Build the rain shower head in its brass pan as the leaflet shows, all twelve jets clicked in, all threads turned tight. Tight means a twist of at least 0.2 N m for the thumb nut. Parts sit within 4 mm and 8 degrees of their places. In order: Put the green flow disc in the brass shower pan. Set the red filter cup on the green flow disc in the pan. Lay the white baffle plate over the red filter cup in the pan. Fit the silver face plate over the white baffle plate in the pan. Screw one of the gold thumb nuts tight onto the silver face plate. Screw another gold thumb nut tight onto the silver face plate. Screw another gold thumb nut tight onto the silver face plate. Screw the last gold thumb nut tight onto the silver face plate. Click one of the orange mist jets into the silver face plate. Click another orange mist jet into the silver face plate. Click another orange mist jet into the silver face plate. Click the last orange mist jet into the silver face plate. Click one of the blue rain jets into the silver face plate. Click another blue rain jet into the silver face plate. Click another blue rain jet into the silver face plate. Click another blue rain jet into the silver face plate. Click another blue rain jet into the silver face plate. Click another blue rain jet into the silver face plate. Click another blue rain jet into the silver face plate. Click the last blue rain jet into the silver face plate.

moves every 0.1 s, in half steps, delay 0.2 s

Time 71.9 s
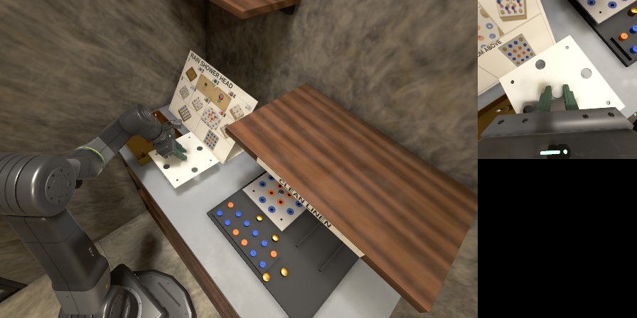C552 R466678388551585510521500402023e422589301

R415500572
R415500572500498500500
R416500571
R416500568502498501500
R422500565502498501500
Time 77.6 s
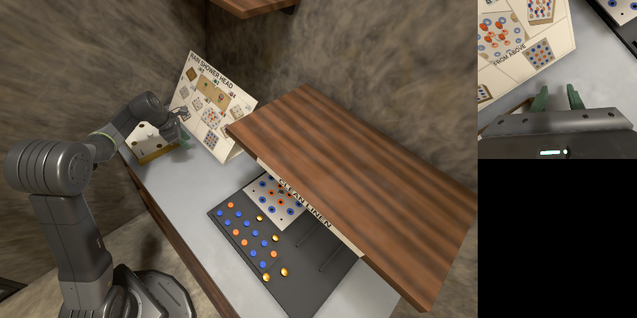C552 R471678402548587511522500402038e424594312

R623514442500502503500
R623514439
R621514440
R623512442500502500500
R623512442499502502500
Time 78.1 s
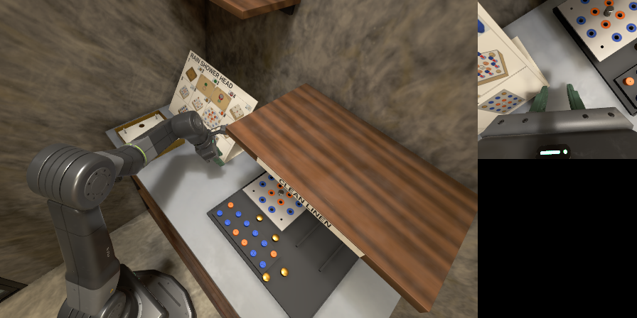C552 R504682387547588510521500402038e437593308

R623510442
R623506442499502502500
R623502442500502503500
R619498443
R601494452500500500500
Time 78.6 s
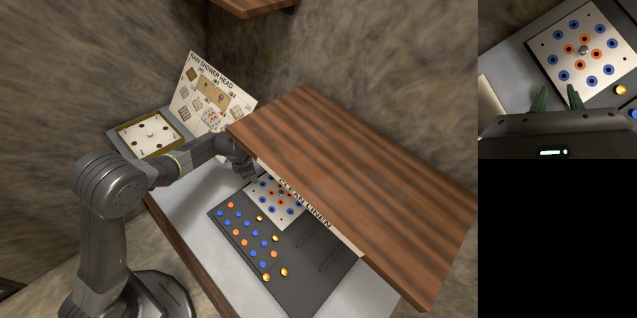C552 R538686371545589509519500402038e452596307

R575494464499502502500
R538496480
R512496492
hold
hold
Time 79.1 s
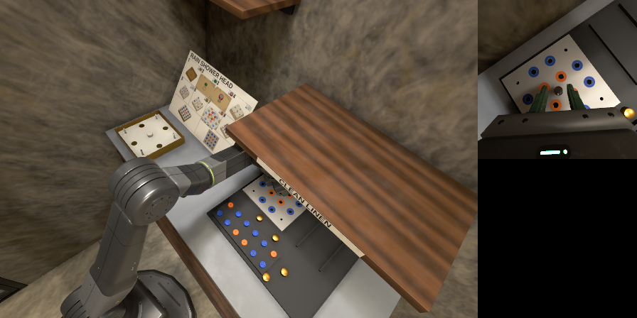C552 R561685360543590508518500402038e464601307

hold
hold
R496500502
hold
hold
R497498500
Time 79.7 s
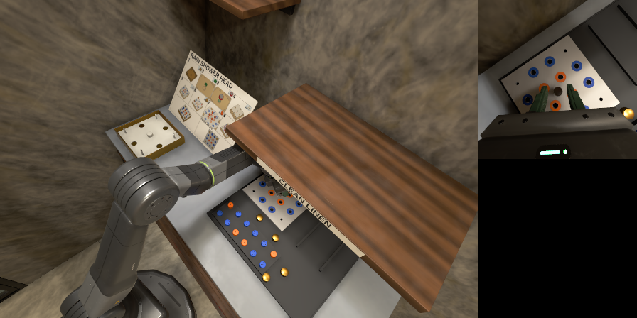C552 R561685361544590508518500402038e464601307

hold
hold
R497504497
R495512496
R495520496
R498526499
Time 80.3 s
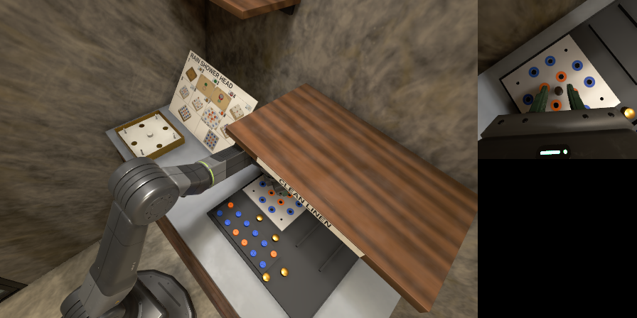C552 R561686361544590508518500402038e464601307

R498522499
R498514499
R498504499
hold
hold
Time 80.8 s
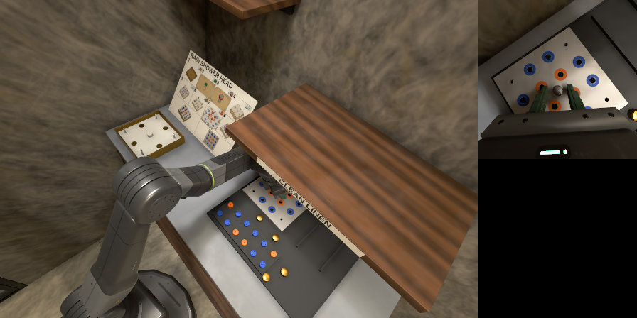C552 R560691360544590508518500402038e465602308

R498498499500500500462
hold
hold
hold
hold
hold
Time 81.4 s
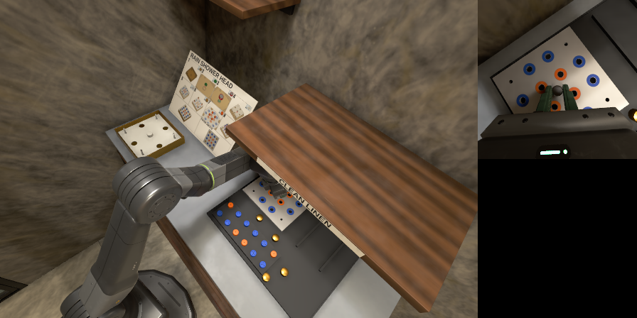C552 R560692360543590508518500402021e465602308

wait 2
R498490499
R498480499
R498466499
R491460498501498498500
R458470488501492498500
R422484478501488498500
R399490474500486500500
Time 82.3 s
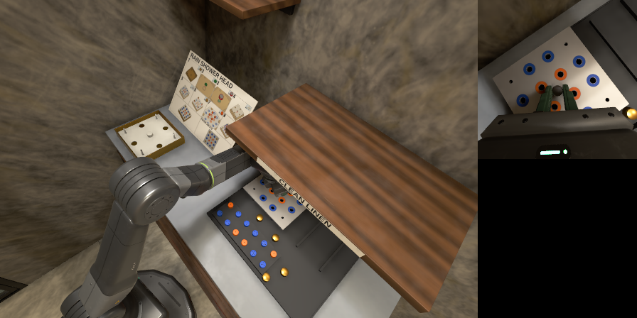C552 R560687360543590508519500402021e464601306

R393494475500486500500
R389496479500488500500
R388494484500490500500
R389492492500492500500
R388490502500494500500
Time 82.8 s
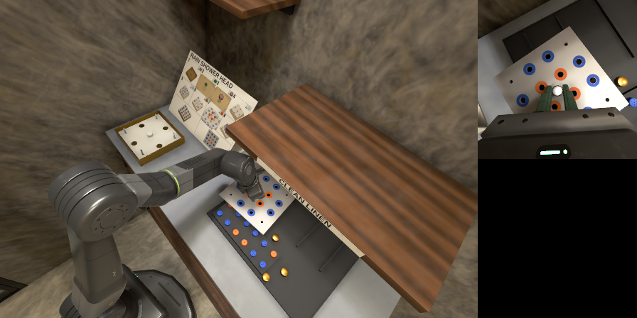C552 R535685354543589514530500405021e447590295

R389488516
R393488527
R397486541
R402484551
R407484560500502500500
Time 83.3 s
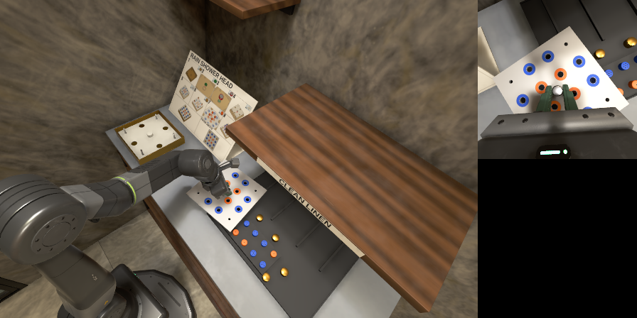C552 R506684356542589516534500406021e432586285

R410484566500504500500
R414486571500504500500
R415488572500504500500
R415492572502506501500
R414494574502506501500
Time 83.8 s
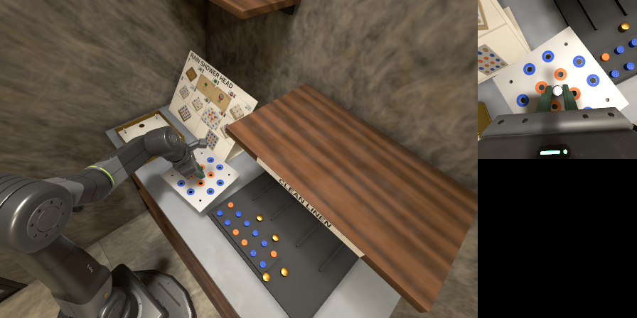C552 R481681372542589514532500405021e427586288

R414494574500504500500
R415494572500504500500
R417494574501506498500
R418494572503506500500
R418496572502504501500
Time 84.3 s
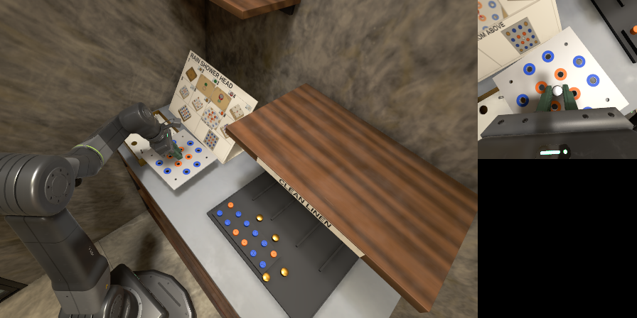C552 R459680392543590512528499404021e421590302

R416494571500504500500
R418494572500504500500
R419494571503504500500
R426494566503504500500
R435496555500504500500
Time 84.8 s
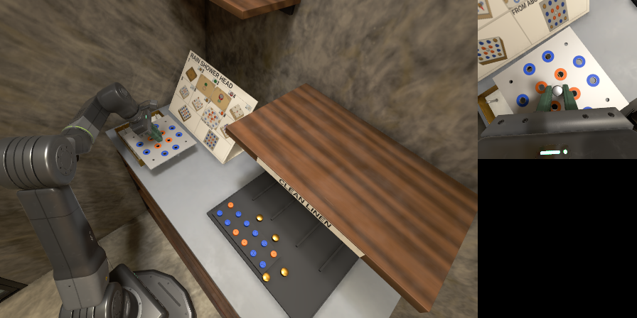C552 R439679410543590509523499403021e412598319

R463502531
R487506510
hold
R501496496
hold
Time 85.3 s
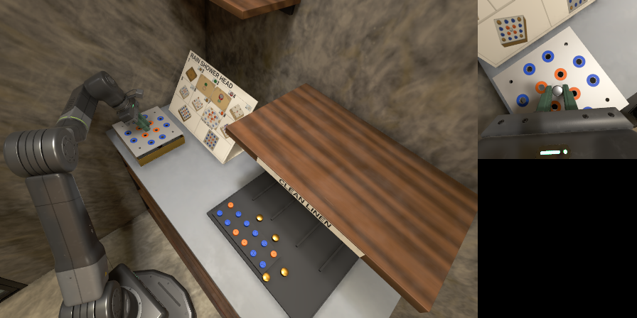C552 R423681424543590508520499402021e405607330

hold
hold
hold
R502494494
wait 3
R501494498
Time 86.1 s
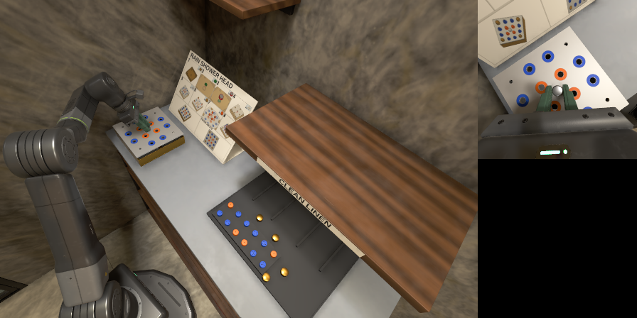C552 R424681423543590509520500402021e405606329

R502494501
hold
R500498497
R500502497
R500504497
R500508497
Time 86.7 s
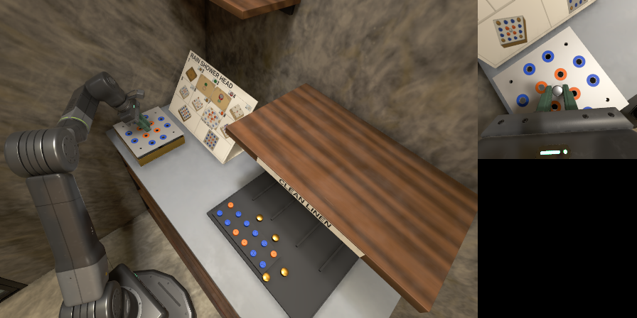C552 R424681424543590508520500402021e405606330

R500508497
R500506497
R501502496
hold
R500500497
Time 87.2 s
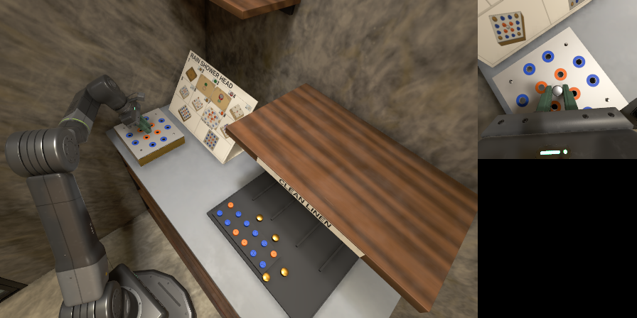C552 R424684424543590509520500402021e405607330

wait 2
R500494497
R500490497
hold
R501492498
hold
R498494499
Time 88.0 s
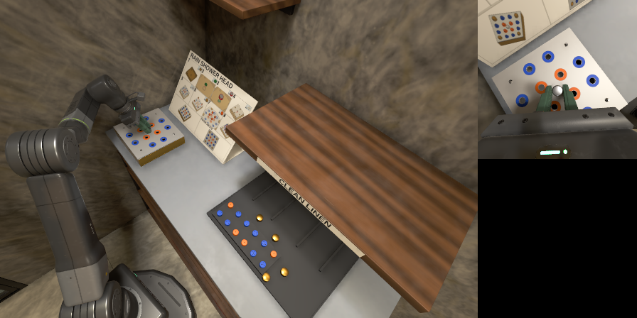C552 R424684424543590508520500402021e405607330

R498496496501500498500
hold
R500494494
hold
R501494496
hold
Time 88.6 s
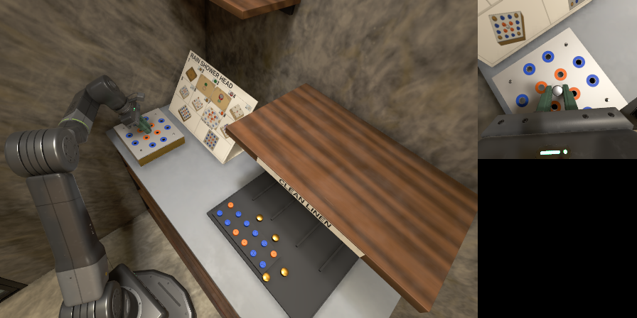C552 R424684424544589509520500402021e405607330

R503496497
R501496498
hold
R500494500
R497494500
hold
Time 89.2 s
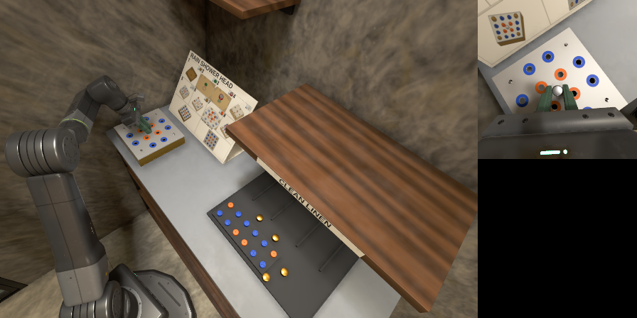C552 R424684424544589509520500402021e405607330

R500498497
R500500494
hold
hold
hold
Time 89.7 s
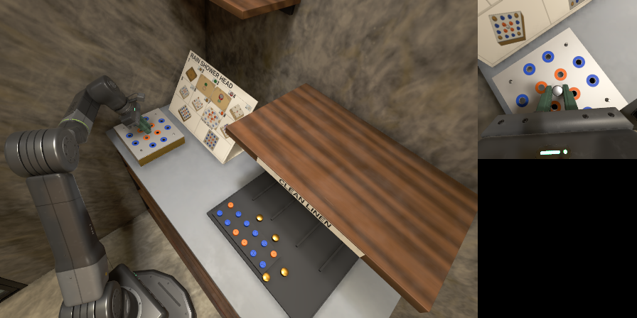C552 R424684424544589509520500402021e405607330

hold
R500496497
R501502498502500501515
hold
R501500498500500500500
hold
R500500497
hold
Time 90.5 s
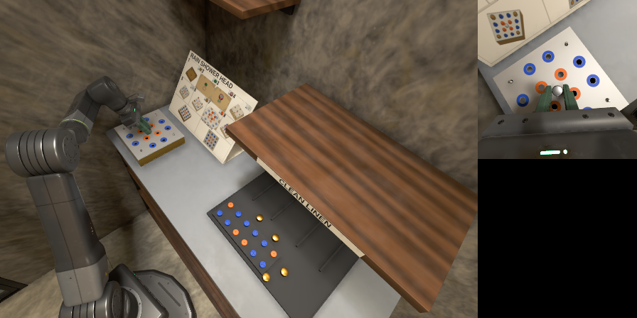C552 R424685424544590509520500402033e405607330

hold
hold
R501488498
R506478492500498500500
R527478465495488503500
R553486435489478504500
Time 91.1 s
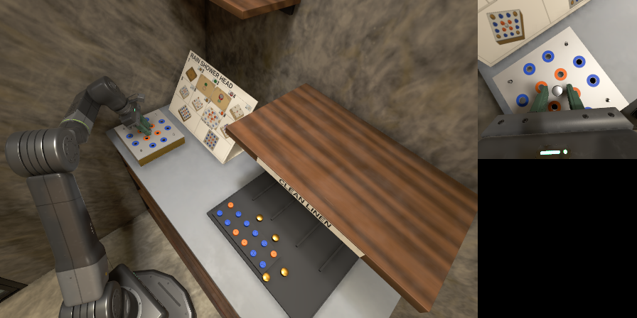C552 R424684424544590509520500402036e405607330

R575492412485472506500
R581496404485468506500
R583498400484466507500
R583498400482466506500
R584500401485466506500
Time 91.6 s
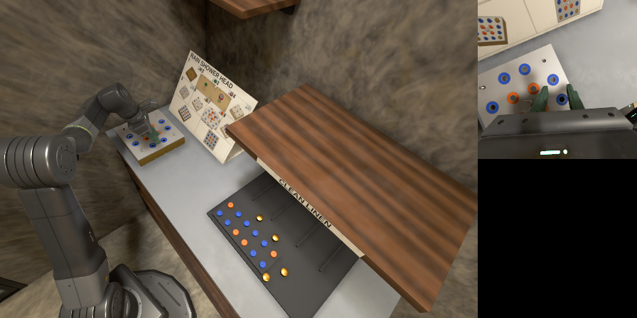C552 R438681407538592509540492409036e414596316

R584500401485466506500
R584498398485466506500
R584498401486464507500
R584498401486464507500
R584500401488464505500
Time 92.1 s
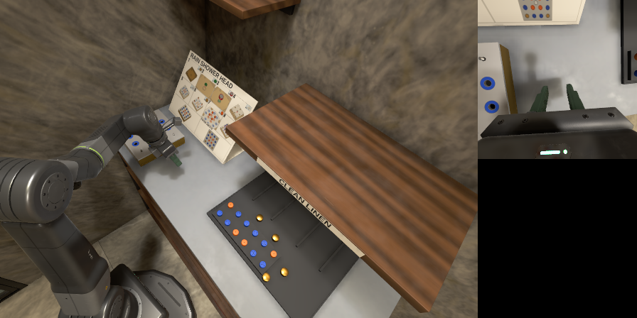C552 R461682381530595506567483428036e423588296

R584500401488464505500
R584498401489464507500
R584498401489464507500
R584498401489464507500
R584500401489464507500
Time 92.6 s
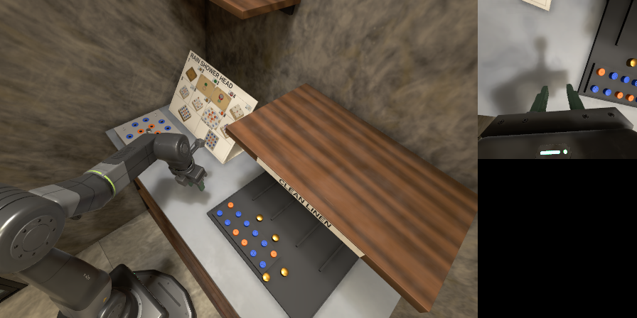C552 R483682354522597505588483456036e427584280

R586500402489464507500
R586500402491464508500
R586500402492464506500
R586498402492464506500
R586498402494462508500
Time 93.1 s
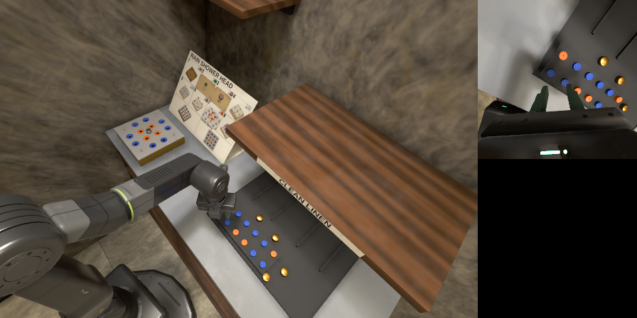C552 R506682328513599504599487489036e431584275

R586500402494462508500
R584502404494464508500
R580508408494464508500
R573518417495466506500
R554522436496474505500
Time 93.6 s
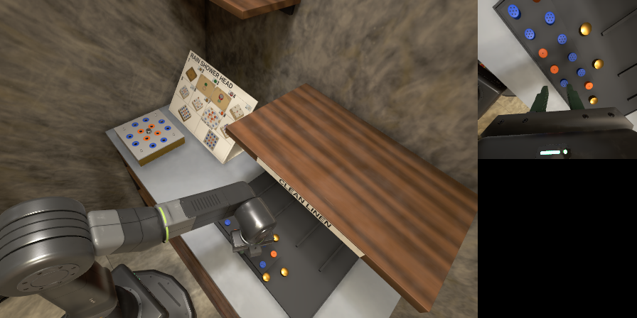C552 R528682302505600502597495524036e444586276

R538518456497484503500
R518510479499492502500
R505502494
hold
R499498502
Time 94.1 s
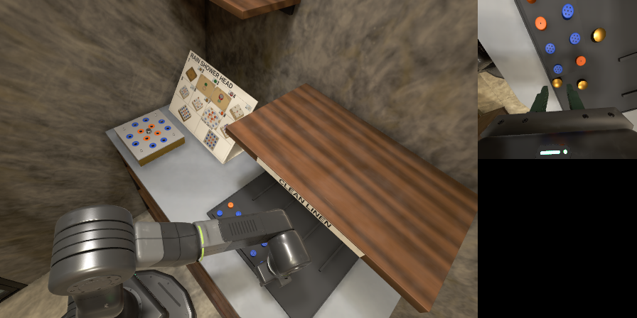C552 R541687287500600501590500543036e457590276

hold
hold
hold
R496500505
hold
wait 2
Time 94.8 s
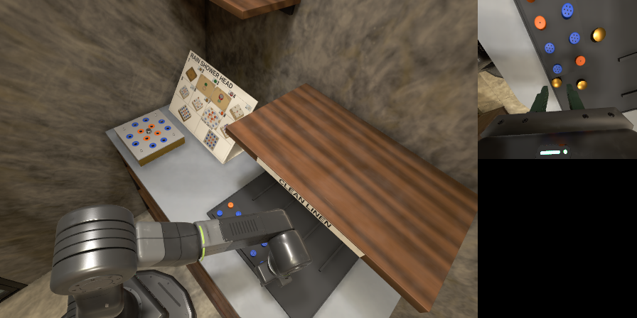C552 R541687287500600500590500543036e457590276

R497516497
R497534497
R497538497
R498532499
R498522499
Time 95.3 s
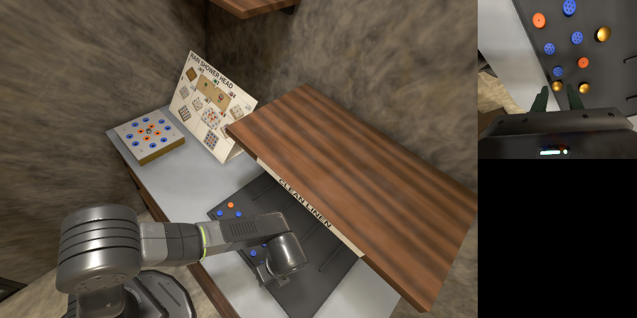C552 R541691287500600500590500543036e458590277

R497514500
R497506500
hold
hold
R497498500500500500464
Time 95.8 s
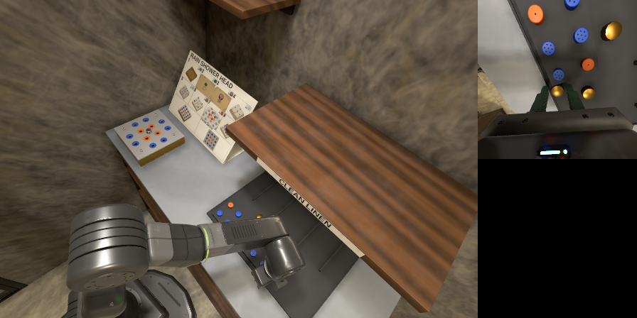C552 R541696287500600500590500543036e461591277

hold
hold
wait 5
R498480499
R496458502
R480436517500498500500
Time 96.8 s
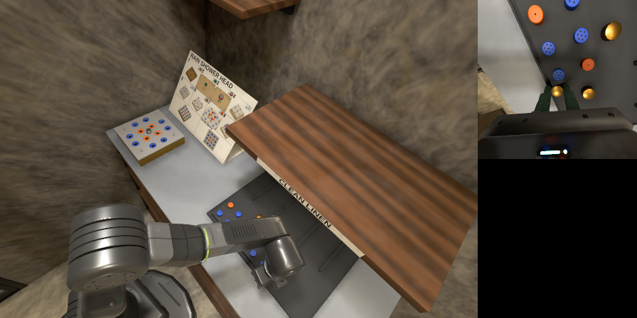C552 R541696287500600500590500543025e461591277

R459428536500496500500
R435442558500494500500
R415466575500494500500
R408486584500494500500
R404496586500494500500
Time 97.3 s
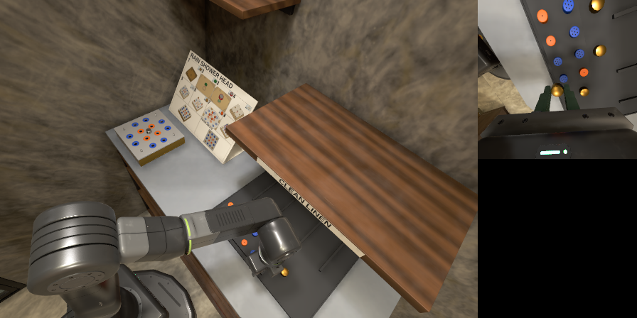C552 R533682294500600500589500546025e449587276

R405500587502494501500
R405500587502494501500
R406500586502494501500
R404500586502494501500
R405500587502494501500
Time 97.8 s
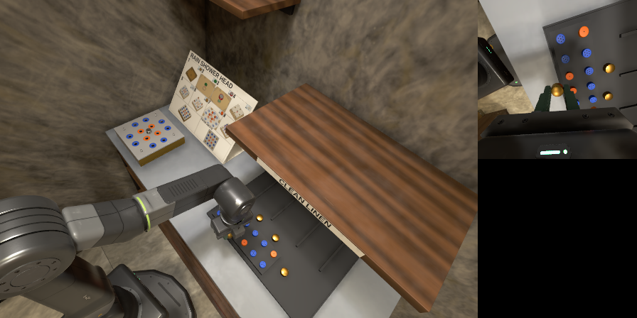C552 R508680317501600500586500550025e434584275

R405500587502494501500
R405500587
R405500587502496501500
R405500587502494501500
R405500587502494501500
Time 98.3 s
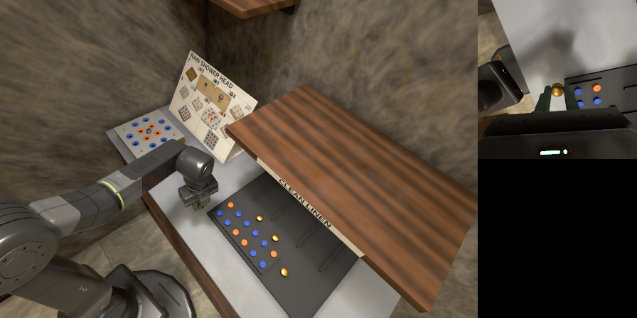C552 R483680340501600500584500555025e428584276

R405500587500494500500
R407500589500494500500
R407500589500494503500
R407500589500494503500
R405500587502494501500
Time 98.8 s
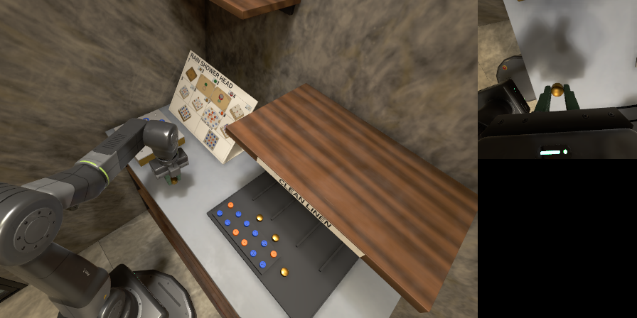C552 R458680363501600500581499559025e425585284

R406500586502494501500
R409500586502494501500
R413502581502496501500
R427504567502496501500
R447506550
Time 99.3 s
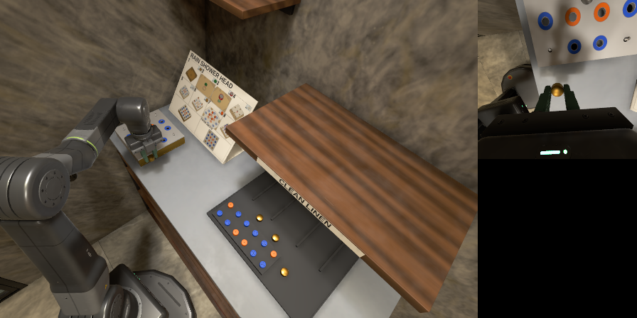C552 R433680386501600500577500564025e420589300

R474510525
R492512506
hold
R501502498
hold
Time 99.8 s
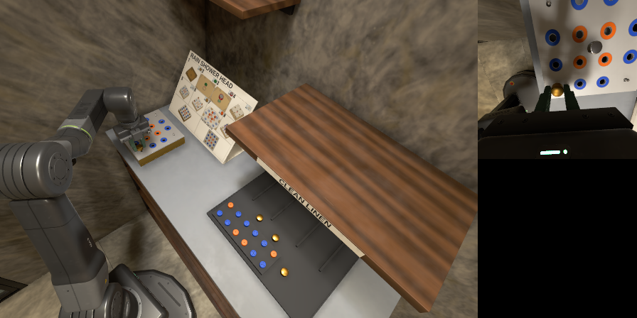C552 R421682397500600500576500565025e416593310

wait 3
R501498496
R502498494
hold
hold
R501498498
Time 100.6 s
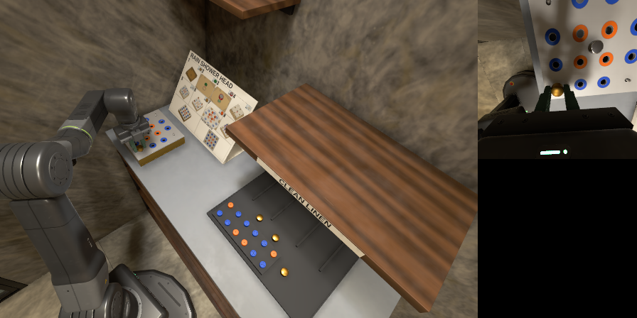C552 R421683397500600500576500565025e416593310

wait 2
R504498498
R506498500
R504500498
R501504498
R501506498
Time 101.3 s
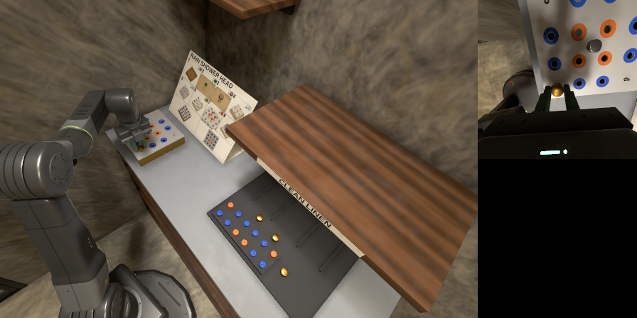C552 R422683397500600500576500565025e416593310

R501508498
R501508496
R501508496
hold
R503500497
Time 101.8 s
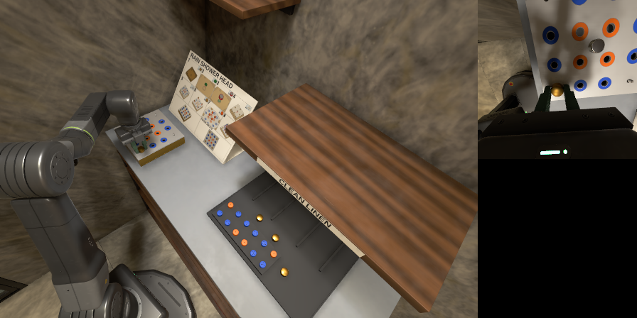C552 R421685397500600500576500565025e416594311

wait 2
R503500497500540500500
R503500497500582500500
R503500497500600500500
R503500497500596500510
R503500497500562500500
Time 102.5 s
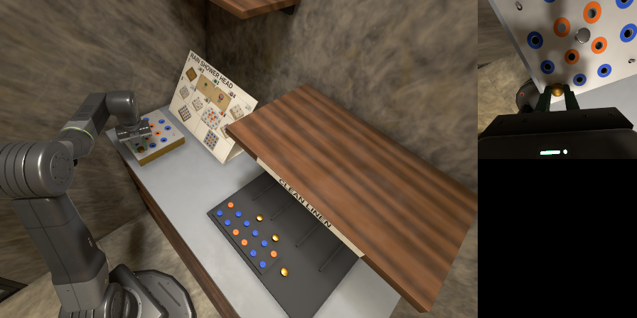C552 R421685397500600500595500532025e416594311

hold
hold
R503500497500502500503
R501498498500502500492
R500498500500500500500
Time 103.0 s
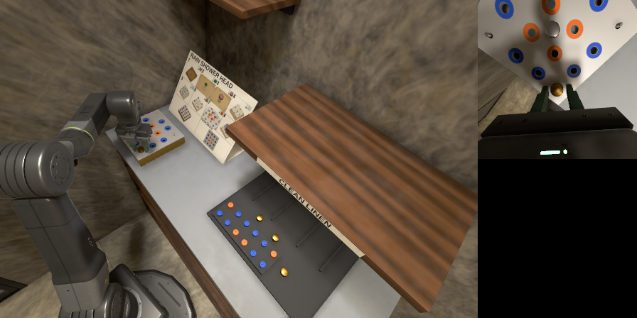C552 R422685397500600500600500496035e416594311

hold
hold
hold
R505496507
R508496515
R501496514
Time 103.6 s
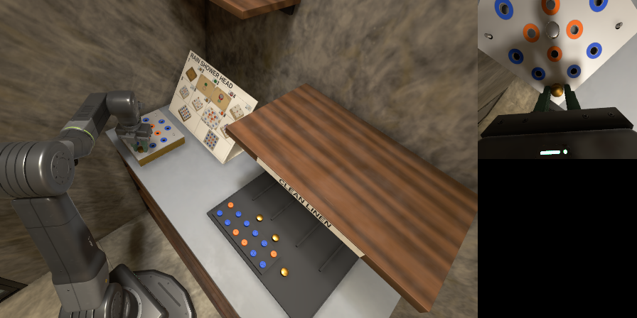C552 R422685397500600500600500496027e416594311

R493496502
R491498479
R495500462
R504500467
R510498488
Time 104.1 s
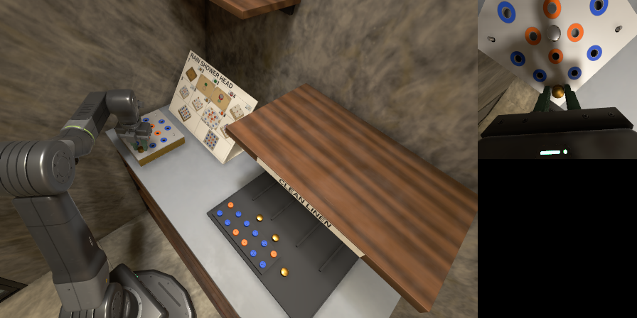C552 R421685398500600500600500496028e416594311

R511498518
R509498536
R501500530
R494498508
R491498479
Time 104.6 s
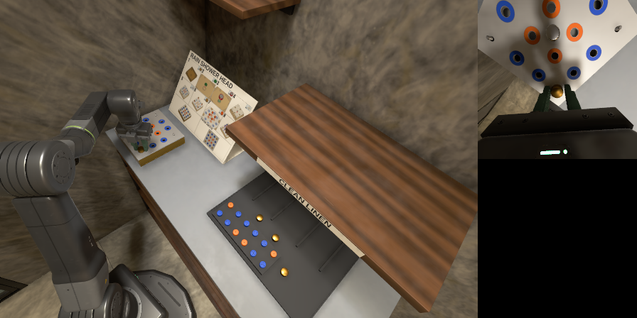C552 R422685398500600500600500497028e416594312

R495498462
R504498467
R510498488
R511500518
R509500536
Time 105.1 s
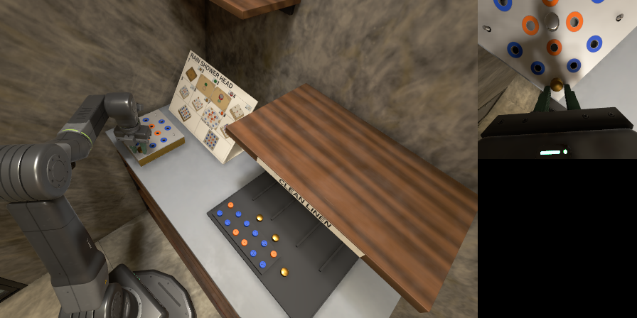C552 R422685394500600500600500496028e416593308

R501500530
R492500509
R493498481
R497498461
R504498467
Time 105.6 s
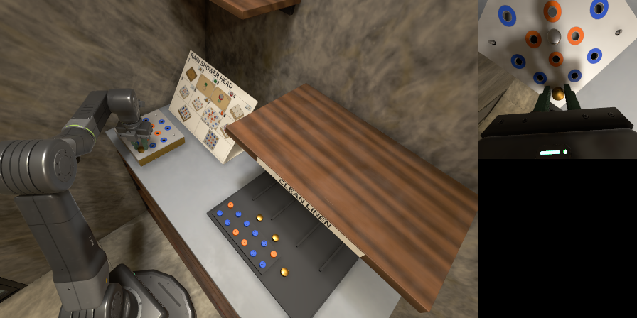C552 R421685400500600500600500496027e416595313

R512498489
R511498518
R509498536
R500500531
R494500510
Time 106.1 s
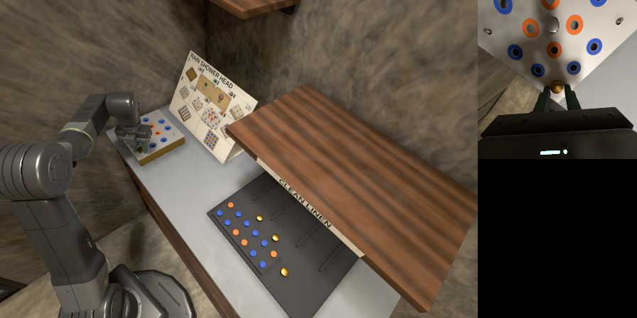C552 R422685397500600500600500497028e416593310

R493498481
R497498461
R503498466
R512498489
R513498519
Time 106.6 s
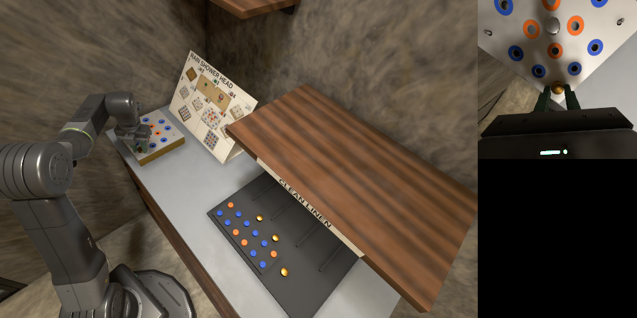C552 R421685395500600500600500496027e416593310

R509498536
R501498530
R492498509
R493498481
R497500461
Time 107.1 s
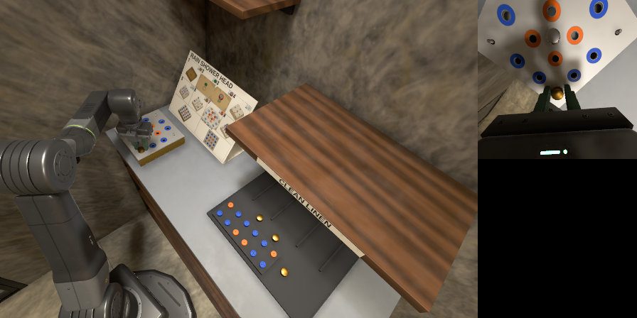C552 R422685400500600500600500496027e416595313

R504498467
R512498489
R511498518
R509498536
R500500531
